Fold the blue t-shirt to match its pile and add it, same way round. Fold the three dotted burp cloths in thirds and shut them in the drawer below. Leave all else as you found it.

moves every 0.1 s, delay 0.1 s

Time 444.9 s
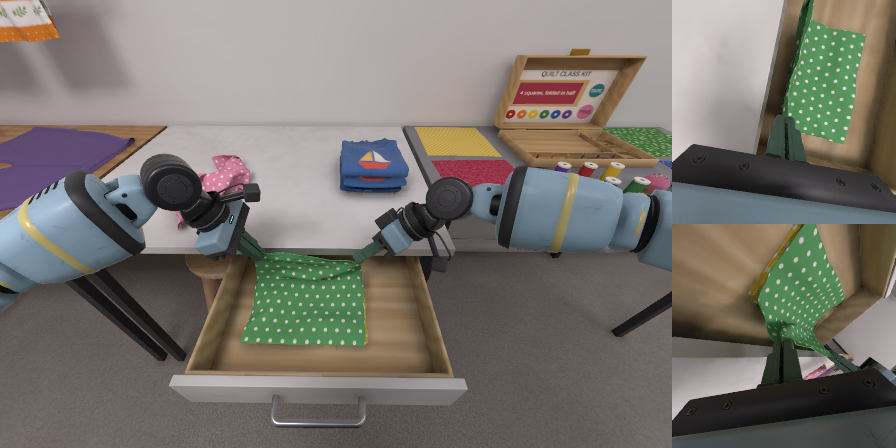C542 R510605336433574505452463420002e603544283 L461601336539591514498517401002e383563275 E500542

R500506487501497500500 L500506483503500501500
R501509487501497500500 L500510483504500501500
R501511487501498500500 L499513483504500501500
R500511486501498500500 L499513483504500501500
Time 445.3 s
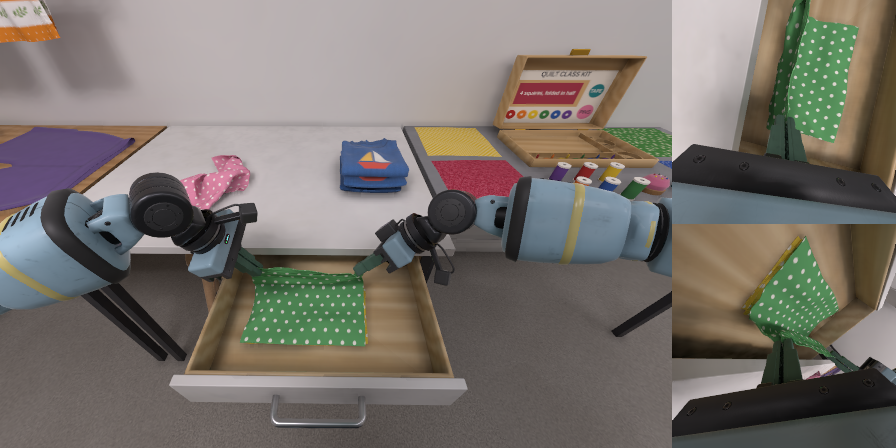C542 R510608330433574504455465418002e606545282 L461604328538590520498523403002e378566270 E500542

R500511486501498499500 L499513484504500501500
R501511487502498499500 L499513484504500500500e491501489
R501510487502498500500 L499512485505500500500
R500510486501498500500 L499512485505500501500
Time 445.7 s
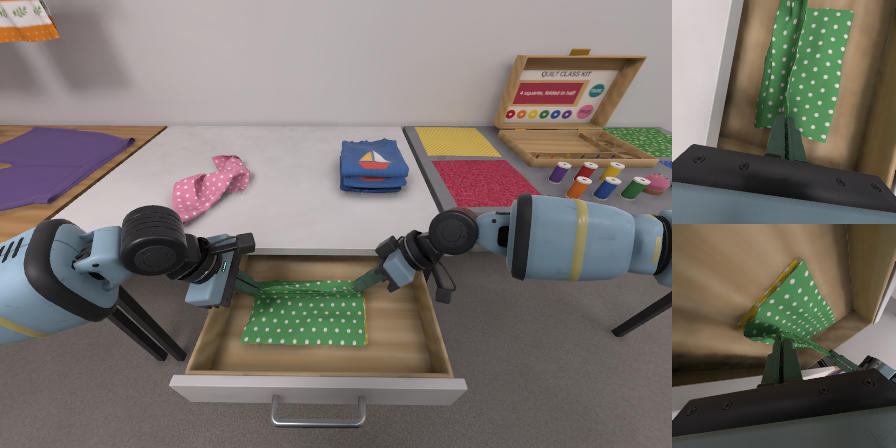C542 R510613324434575504458467416002e608546280 L460610321537589526498529404002e374567265 E500542

R500510487501498500500 L499513486504500501500
R501508489 L499511489504499501500
R501507492501499499500 L500509491503499501500
R501505494 L499506493502500501500
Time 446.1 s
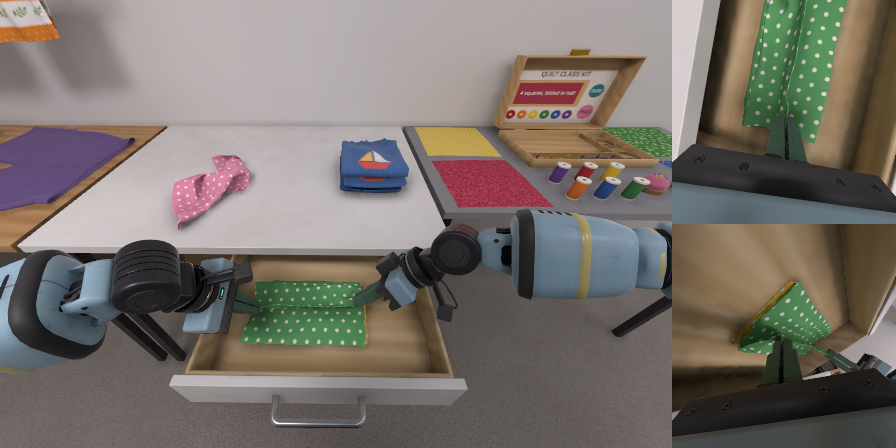C542 R510616318433574504460468414002e609547280 L460615316536587532498535407002e372569261 E500542

R500503497 L499503497
L499502499501500500500
R501500499
hold
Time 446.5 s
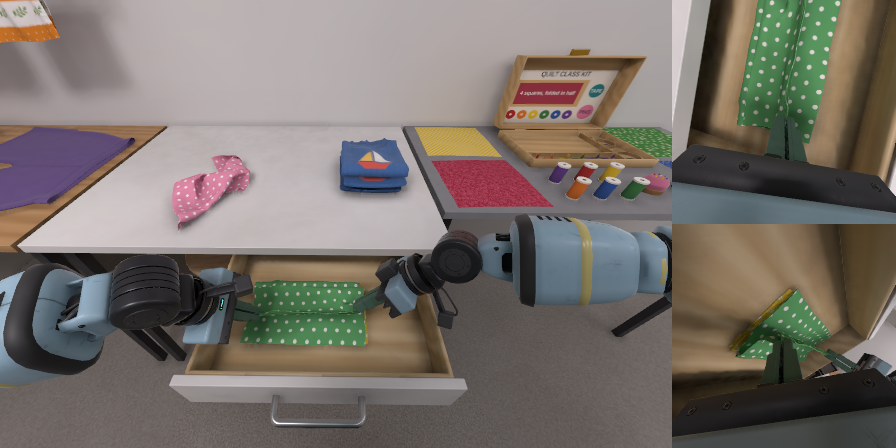C542 R510618317434575504460469414002e609547280 L460617314536587534498537407002e371570260 E500542

R501500500
hold
L499500500
R501500497 L500500497499500500500
R501501494500499500500 L500500495498500500500
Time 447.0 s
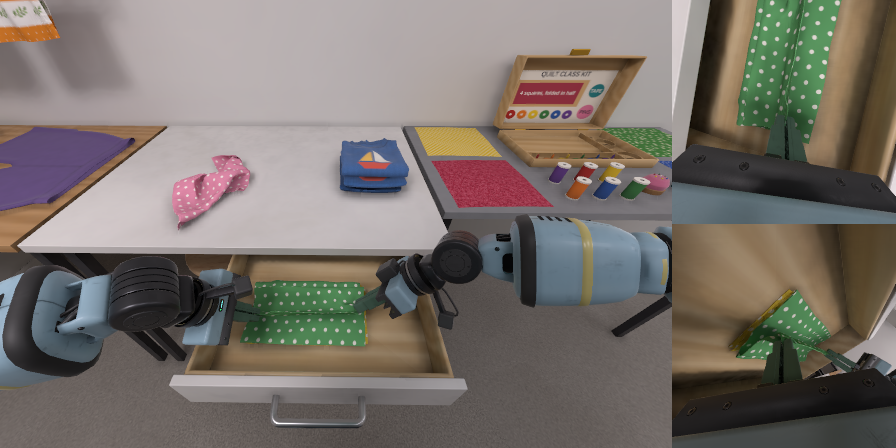C542 R510618316434575504460468414002e609547279 L460617314537587533498537407002e371570260 E500542

R501501493e502496499 L499500494498499500500
R501501493 L499501494498499500500
R500500495500499500500 L499501496
hold
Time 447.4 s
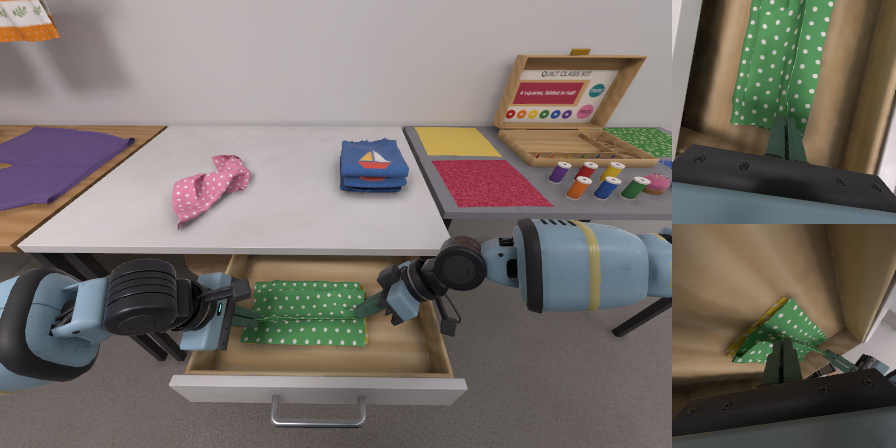C542 R510618314433574503461468413002e610546279 L460617312537588531499534406002e371570259 E500542

R501500500500500500500
hold
L500499500
R501500501500500500519 L500499500500500501519
hold
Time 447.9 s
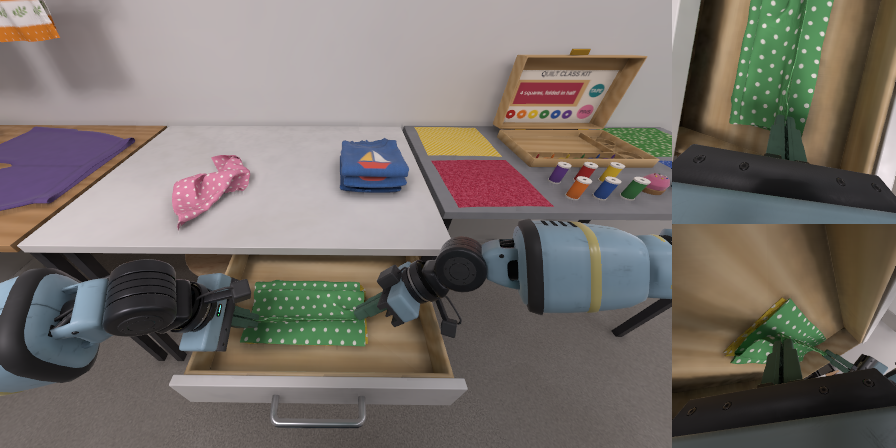C542 R510618314433574503461468414011e610547279 L460617312536588531498534406004e371570260 E500542

hold
hold
hold
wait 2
R500500499 L500500499499500500500
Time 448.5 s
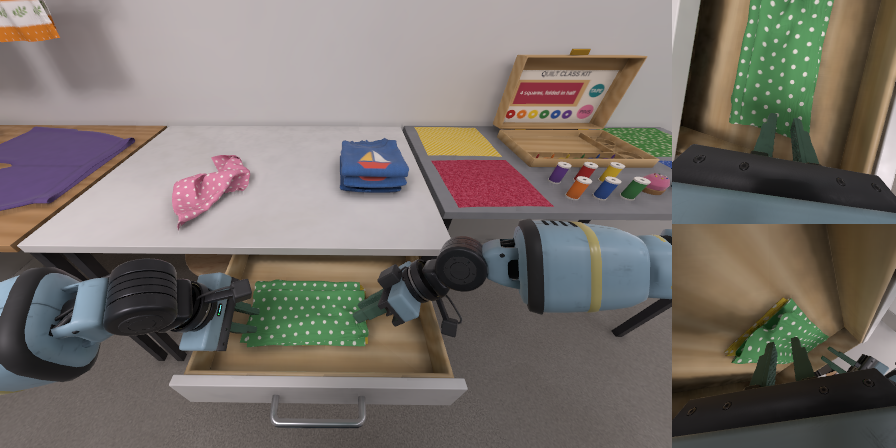C542 R510618314433574503461468414021e610547279 L460617312536588531498534406021e371570260 E500542

R500500497501499500500 L500500497
R501499495501498499500 L499500496498501500500
R502499494501498499500 L499499494497501500500
R502498492501498499500 L499497494496500500500
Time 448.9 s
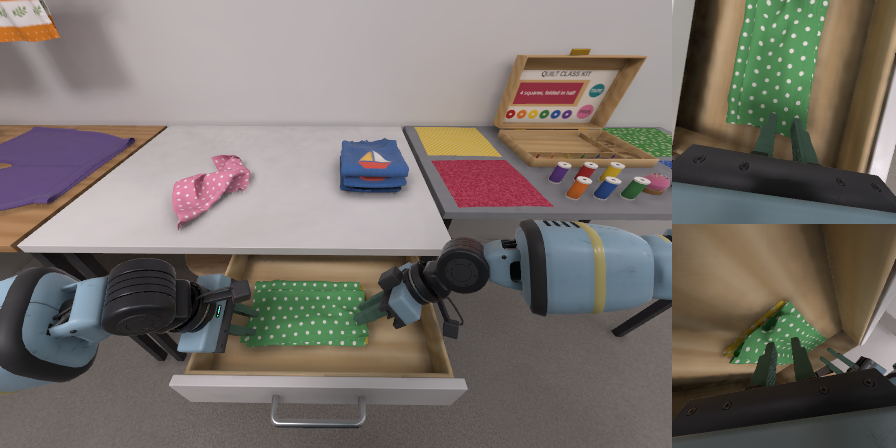C542 R510618312433575502463470412021e610546279 L460617310536589529498532405021e371569260 E500542

R502498490502497499500 L499497493495500500500
R502497491502496499500 L498496493495500500500
R502495491502496499500 L499495493495500500500
R502493492503496499500 L499494493496500500500
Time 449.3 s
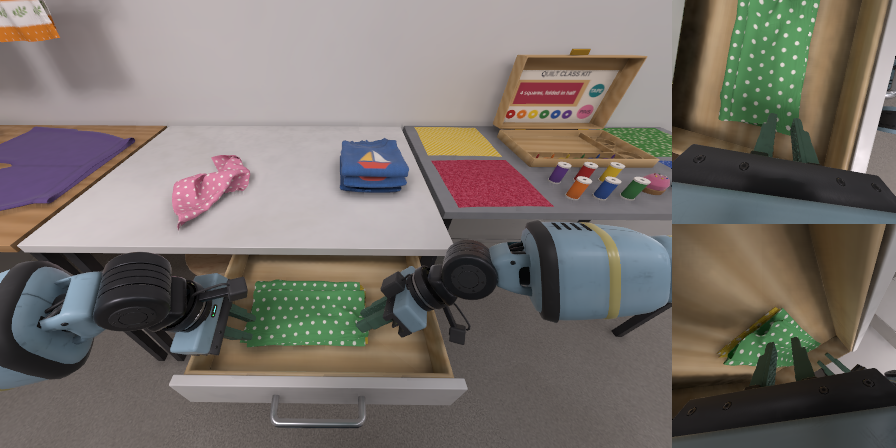C542 R511616308435576501467473410021e612544277 L459615307536591522498524403021e370568260 E500542

R503492492504496498500 L499493493
R504491494504496498500 L499492494498500500500
R503490495503495498500 L499491495
R503490497503495498500 L498491497499500500500
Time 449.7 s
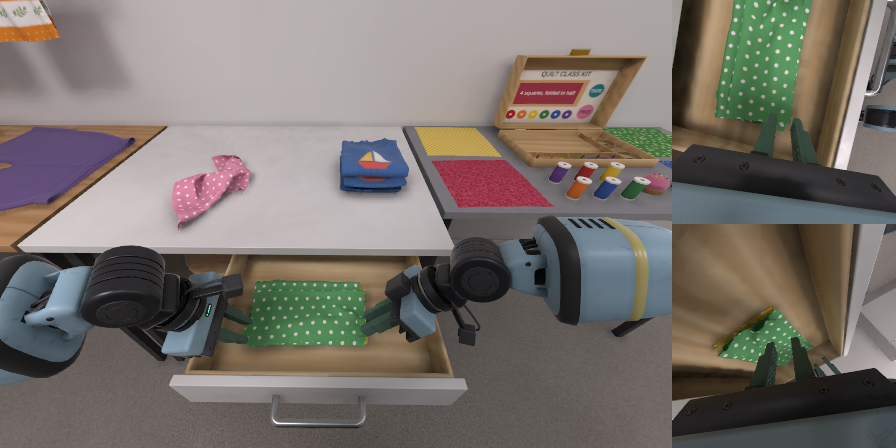C542 R513612305437577501472479406021e614541276 L459611304536591519497521402021e370566259 E500542

R503490499504496499500 L498491499
R503489500504496499500e503492497 L499490499
R503489500504496499500e501491498 L499490499
R503489500504496499500 L499490500
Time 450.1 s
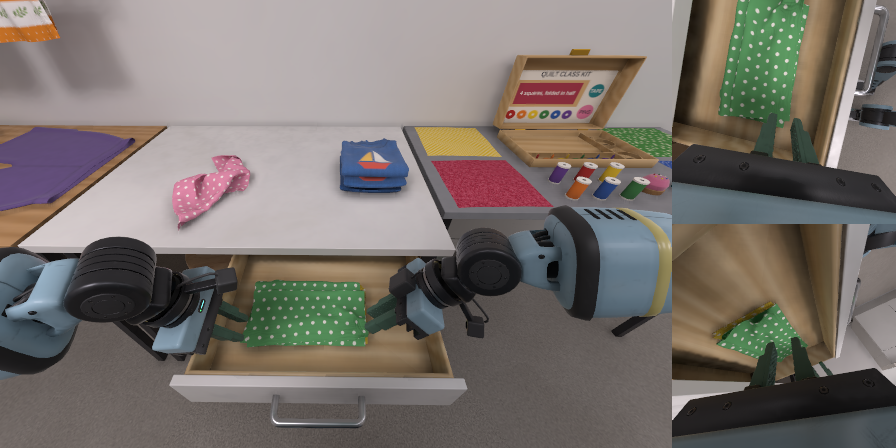C542 R514608305438578502478486403021e615538275 L458608304536591519498521402021e369565259 E500542

R503490500504496499500 L499489500
R503488501504496499500 L499488500
R503488500504496499500 L499489500
R503491499503497499500 L499491500
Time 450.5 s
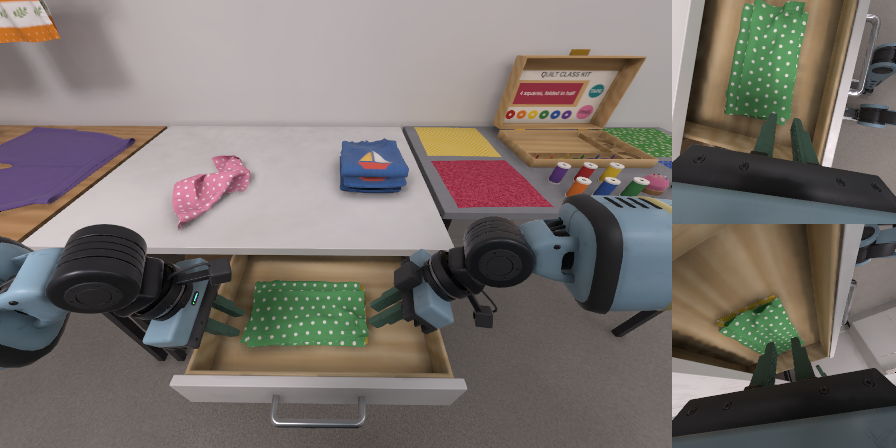C542 R515603305439579503483491402021e616536274 L458603303536591519497521402021e369563260 E500542

R502493500503498499500 L499493501
R501494501502498499500 L500495501
R501496500 L500497500
hold
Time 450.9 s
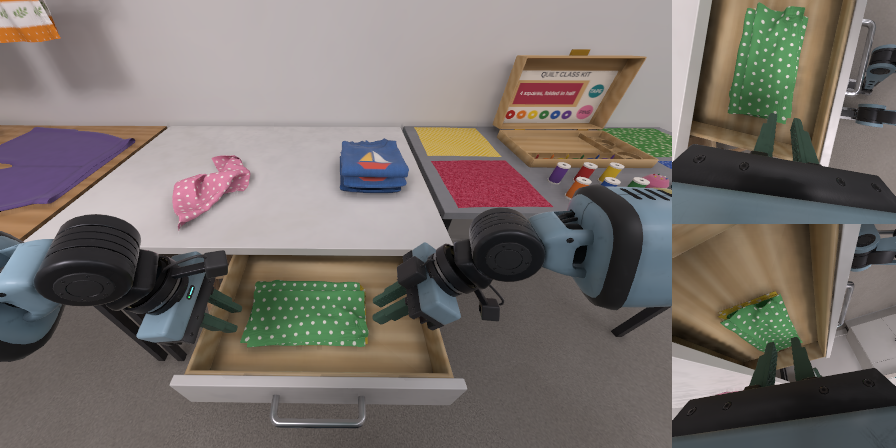C542 R516600305440580504487495401021e617534272 L457600304536591519497521402021e369562260 E500542

hold
L500500500
hold
R500500501501500500512 L500500500500500500519
R500499501502499500500 L500498501
R500497500502497500500 L500497501500501501500
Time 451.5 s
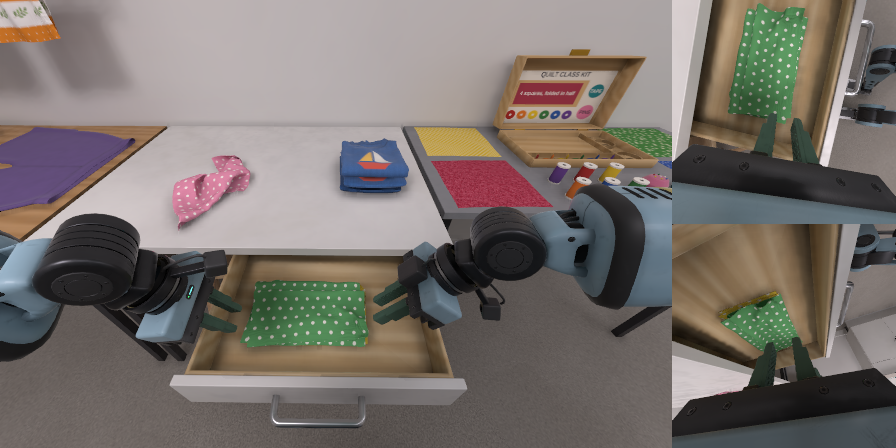C542 R516600305440580505487496401033e617534272 L457600303536591519497521402035e369561260 E500542

R500494500504495499500 L499495502501502502500
R500492500507493499500 L498492503503504502500
R500489500510490498500 L498488504504505502500
R500487500511488498500 L497487504504506503500
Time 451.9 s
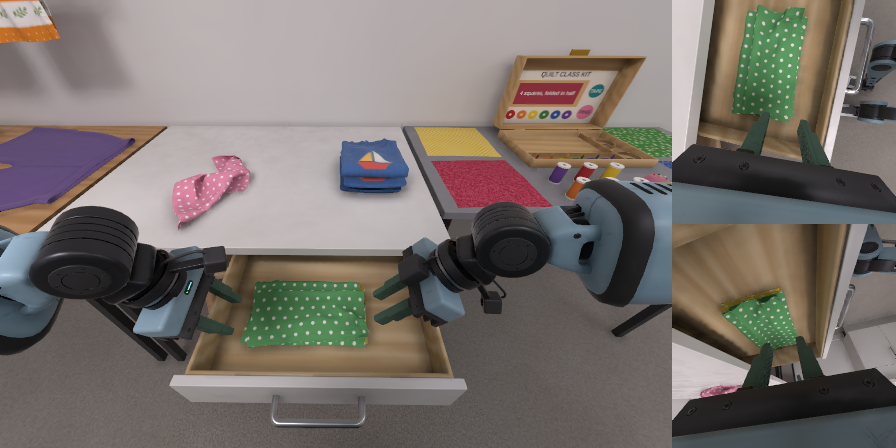C542 R516597305441580506496504400033e618533272 L457597305534592520493524403040e369560261 E500542

R500487501512487498500e500491498 L496487505504506503500
R500488502513487498500 L495487507504506503500
R499488501513487498500 L494488507504506504500
R499489501513487498500 L493489507504506504500
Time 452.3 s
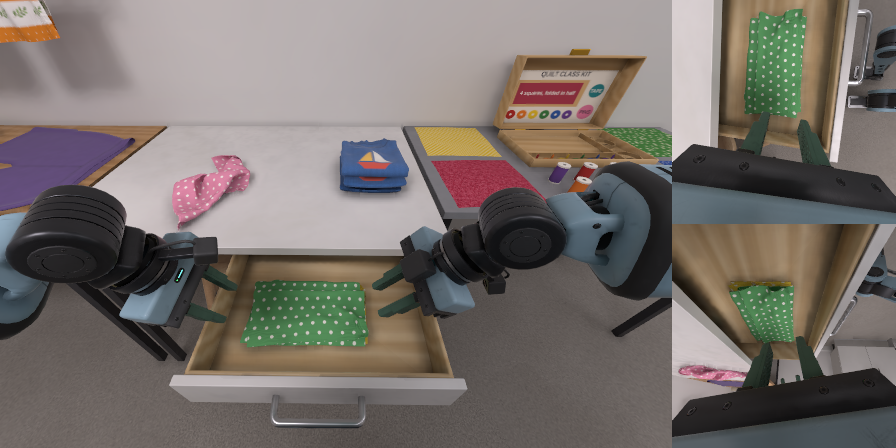C542 R516591306442581510516523404033e618529271 L455591307532592522483529406040e369557262 E500542

R500490501513487497500 L493491508505507504500
R500491502512487497500 L492493508505507504500e498492499
R499493502511487496500 L491494509506508505500
R499494502511487495500 L489495509506510506500
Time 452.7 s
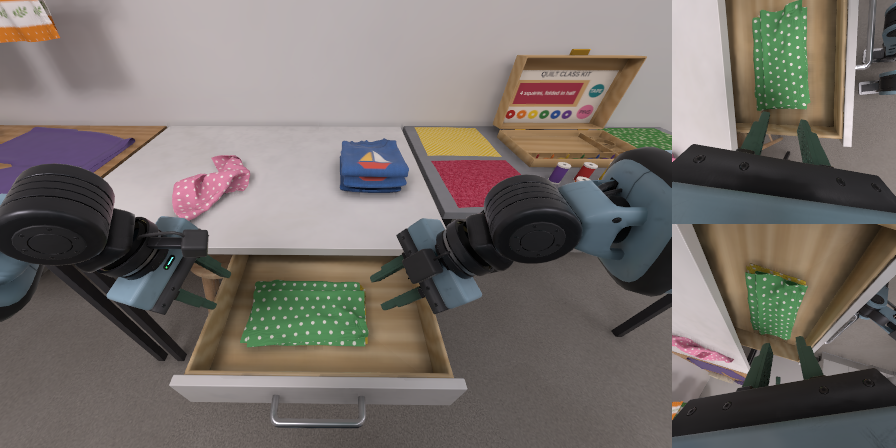C542 R516587306443581513536539415033e618528271 L452587311529592526471534411040e368554262 E500542

R499494502512486495500 L487495510507510507500
R498494502512486495500 L485495511507510507500
R498494502512487494500e493491503 L483495512507510507500
R498495503512487494500e495491502 L482495512507510507500
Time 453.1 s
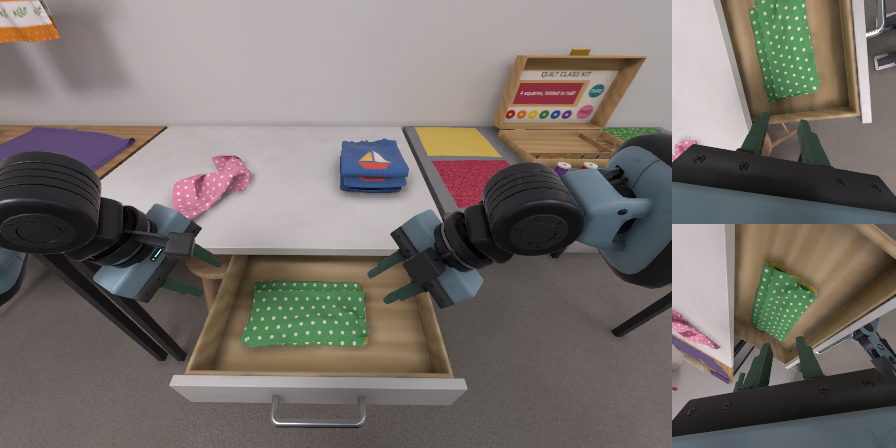C542 R515585307447583516556549433033e616525272 L445585315524592532454539421040e367552260 E500542

R498496503511487495500e496495502 L482495512507510507500
R497496503511487495500e495496503 L481496513507509507500
R497495504511487495500e494495503 L481496513507509507500
R497496504511486495500e495494502 L480497513506510507500
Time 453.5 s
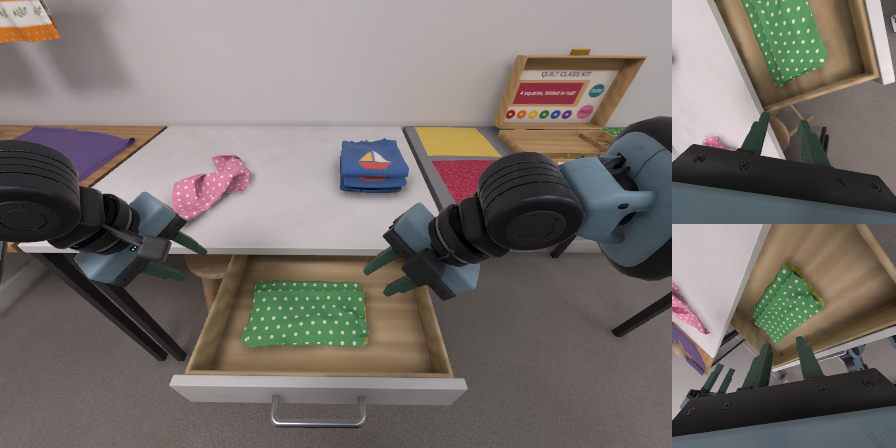C542 R514583309450584521572553455033e614523273 L437583321519590538438541433040e364551257 E500542

R497496504512486494500 L481497514506510507500
R497496503512487494500 L482498514507510507500
R497497503511487495500 L483498513507510507500
R497497503511487495500 L484499513507510507500
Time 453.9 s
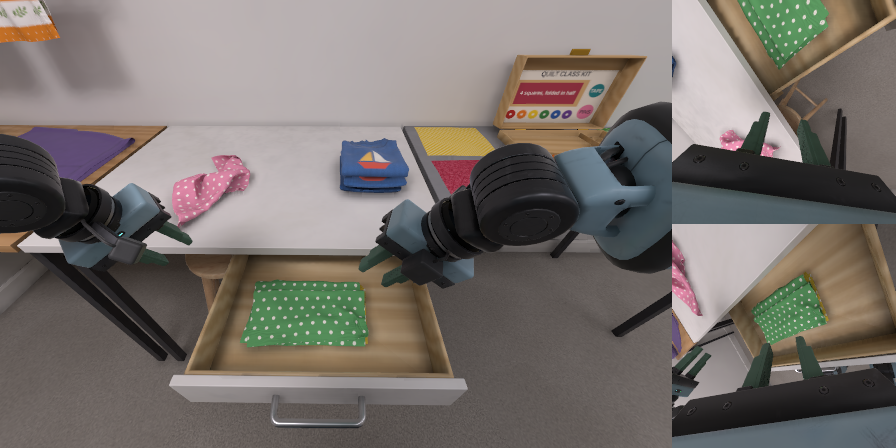C542 R513581310453584525583552481033e612520273 L429582327516588545424540448040e362550253 E500542

R498498503511487494500 L485500513506509507500
R498498503511487493500 L486500513505508507500
R497498503511487493500 L487501513505507508500
R497498503511487493500 L487502513505507508500
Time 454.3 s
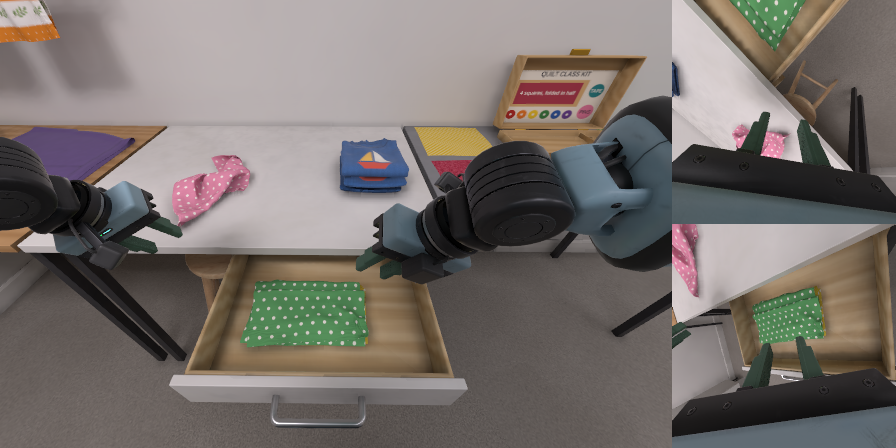C542 R512580312455584530589545507033e610519275 L423581333513585550414535462040e361550252 E500542

R498498503510487492500e492491502 L488503513504507508500
R497498503510487492500 L488504513504507508500
R497498503510487492500 L488504514504507508500
R497499503510487492500 L488505514505507508500
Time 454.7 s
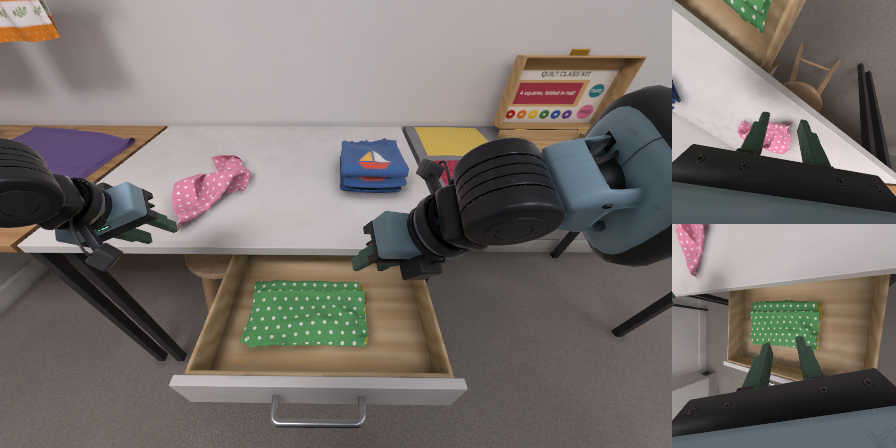C542 R511579313458584534590533529033e607516275 L418583338509584554408527473040e362551252 E500542

R497499503511487492500 L489506514505508508500
R497498503511487492500 L489508513504507508500
R497498503510487492500e493492501 L490508514504507508500
R497499503510487492500 L490508514505507508500
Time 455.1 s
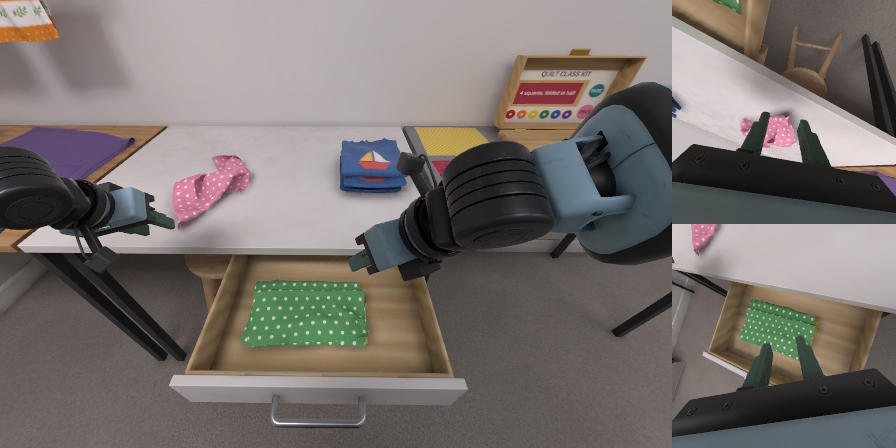C542 R509578314462583540584513553033e604513277 L412586345504580560402516486040e362552252 E500542

R497499503510488493500 L490508514505507508500
R497499503510488493500 L491509513504507507500
R497499503508490494500 L493508512503506506500
R498500502506492495500 L494506509503504505500
